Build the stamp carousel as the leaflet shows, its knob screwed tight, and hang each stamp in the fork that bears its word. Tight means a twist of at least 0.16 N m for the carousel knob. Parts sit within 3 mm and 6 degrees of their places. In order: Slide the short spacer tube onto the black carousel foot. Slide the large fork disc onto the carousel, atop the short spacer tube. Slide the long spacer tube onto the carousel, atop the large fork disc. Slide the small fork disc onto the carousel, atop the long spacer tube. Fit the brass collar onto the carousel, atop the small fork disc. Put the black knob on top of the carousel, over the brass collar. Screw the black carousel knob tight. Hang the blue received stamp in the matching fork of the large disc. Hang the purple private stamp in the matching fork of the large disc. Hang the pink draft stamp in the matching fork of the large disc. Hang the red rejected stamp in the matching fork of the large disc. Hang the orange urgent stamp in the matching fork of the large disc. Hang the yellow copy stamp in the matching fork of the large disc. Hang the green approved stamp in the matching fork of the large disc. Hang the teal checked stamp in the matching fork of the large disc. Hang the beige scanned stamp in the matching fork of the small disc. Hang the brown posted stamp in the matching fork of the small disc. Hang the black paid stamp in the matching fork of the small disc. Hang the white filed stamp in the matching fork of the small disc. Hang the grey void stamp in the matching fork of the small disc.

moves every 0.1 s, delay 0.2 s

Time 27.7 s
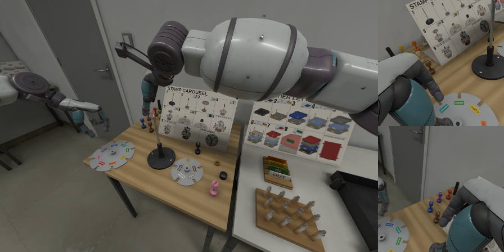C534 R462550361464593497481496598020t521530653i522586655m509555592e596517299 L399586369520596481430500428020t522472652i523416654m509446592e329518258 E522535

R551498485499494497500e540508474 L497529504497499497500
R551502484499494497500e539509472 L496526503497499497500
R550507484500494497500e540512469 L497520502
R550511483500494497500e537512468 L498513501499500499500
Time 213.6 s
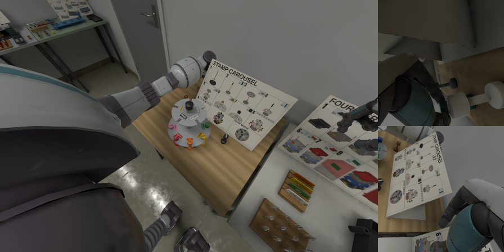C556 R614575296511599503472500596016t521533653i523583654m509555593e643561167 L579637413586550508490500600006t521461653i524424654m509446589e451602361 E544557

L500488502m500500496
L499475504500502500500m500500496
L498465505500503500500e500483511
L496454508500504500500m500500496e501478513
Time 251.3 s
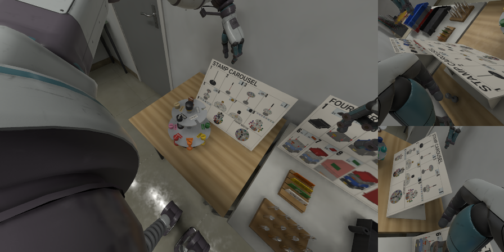C556 R615575296511599503472500596016t521533653i523583654m509555593e643561167 L555590419516598512449498586020t522470653i522414655m509445593e445508379 E544557

L510553510500496500500
L506548507499497500500
L504539504499498500500
L503527502500498500500
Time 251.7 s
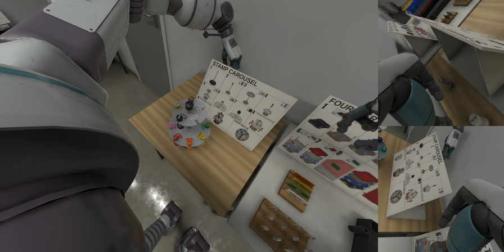C556 R615575296511599503472500596016t521533653i523583654m509555593e643561167 L560612425514598511443500582020t522470653i522414655m509445593e456520381 E544557

L502517501
L501508500
hold
hold
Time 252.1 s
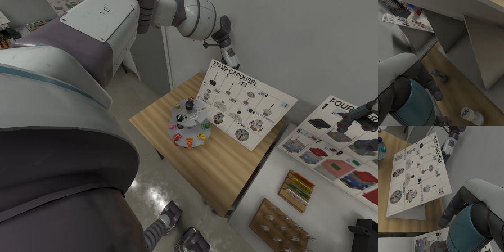C556 R615575296511599503472500596016t521533653i523583654m509555593e643561167 L561622425514599510442500581020t522470653i522414655m509445593e460528382 E544557

L497499499501497501500
L495497499502494501500
L494498501501491500500
L493501504499490499500
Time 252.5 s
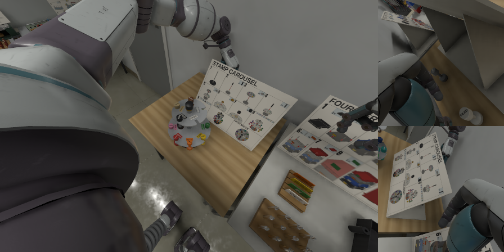C556 R615575296510599503472500596016t521533653i523583654m509555593e643561167 L560622425513598512439499579020t522470653i522414655m509445593e459527381 E544557

L494503505499492499500
L497502504499494499500
L499501502
hold
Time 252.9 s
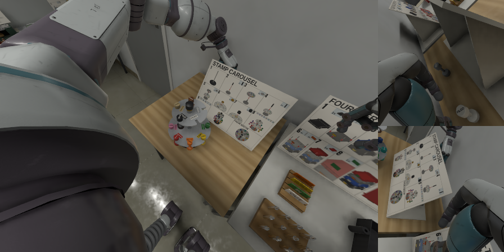C556 R615575296511599503472500596016t521533653i523583654m509555593e643561167 L558623427512598513430499571020t522470653i522414655m509445593e454526382 E544557

hold
hold
L498505499
L497511497
L497517495
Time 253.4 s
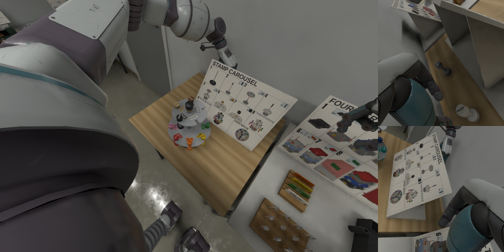C556 R615575296511599503472500596016t521533653i523583654m509555593e643561167 L558623427512598513429500570020t522470653i522414655m509445593e453526382 E544557

L497520494
L497522495e503507501
L498519497t500499500i500501500
L500513499t500495500i501505500
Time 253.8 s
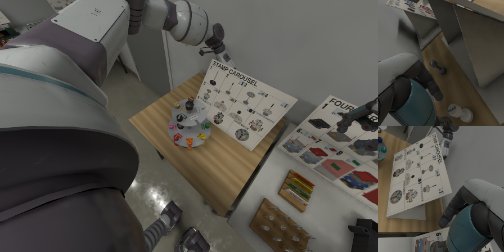C556 R615575296511599503472500596016t521533653i523583654m509555593e643561167 L556629425512598513429500570020t522470653i522414655m509445593e452529382 E544557

L500507500t500492500i501508500
L500503500
Lt500495499i500506498m500500499
Lt501487497i502514496m500500496
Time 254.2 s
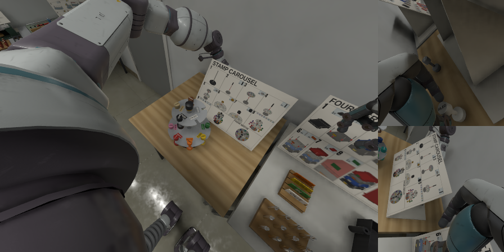C556 R614575296511599503472500596016t521533653i523583654m509555593e643561167 L556635425512598513429500570013t522465653i523419655m509445593e453531382 E544557

Lt502478493i504522492
Lt503476492i504523492m500500496
Lt503476492i504523492m500500496
L500499500m500500496
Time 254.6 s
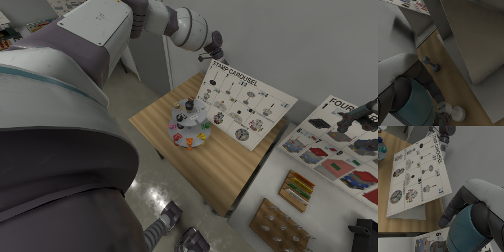C556 R614575296511599503472500596016t521533653i523583654m509555593e643561167 L556635425512598513429500570007t521462653i524424654m509445589e453531382 E544557

L500494499m500500496
L501488498m500500496
L503477496
L505468494500501500500t504476492m500500496
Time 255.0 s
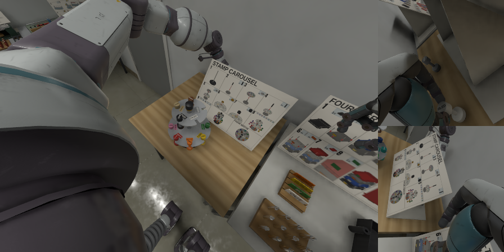C556 R614575296510599503472500596016t521533653i523583654m509555593e643561167 L556634424512598513429500570006t521461652i524424654m509445585e453530382 E544557

L508458490500503500500
L509453487499503501500
L510450486499503501500
L510451485500503500500
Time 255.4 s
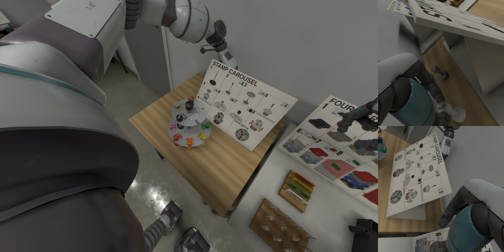C556 R615575296510599503472500596016t521533653i523583654m509555593e643561167 L558621422513598513430500571006t521461652i524424654m509445580e451523381 E544557

L510452484500504500500e496481497
L509452483499504501500e498484497
L509452481499504500500
L509453479500505500500
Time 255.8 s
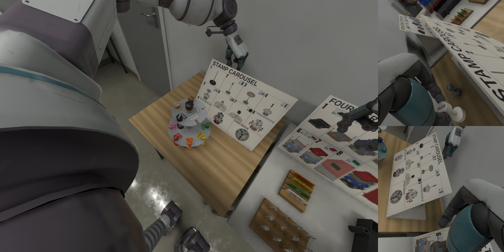C556 R615575296510599503472500596016t521533653i523583654m509555593e643561167 L563600415513598512434500575006t521461652i524424654m509445579e449513380 E544557

L508453477500505500500
L506456473499506501500e499487497
L503460469499508500500e496492498
L500465465499509500500e494490497
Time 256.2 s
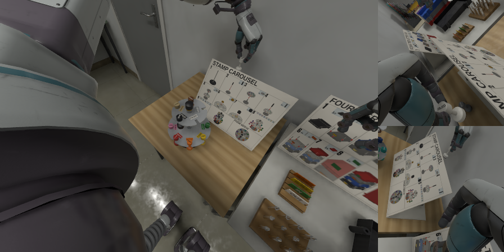C556 R614574296510599503472500596016t521533653i523583654m509555593e643561167 L566578406514598511439500579006t521461652i524424654m509445579e447504378 E544557

L495474459499510501500e492491497
L492481454500511500500e489492497
L488493452499513500500t505476492m500499499
L484501451499514500500
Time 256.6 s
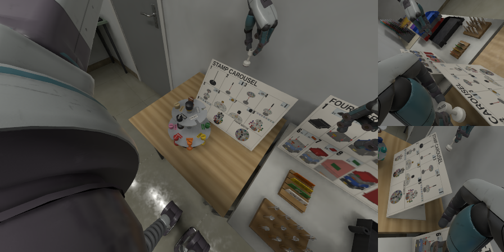C556 R615575296510599503472500596016t521533653i523583654m509555593e643561167 L567563390515598509450500586006t521461652i524424654m509445579e444500377 E544557

L482509452499515501500
L481512454499515501500
L480515455499516500500
L478517455498516500500
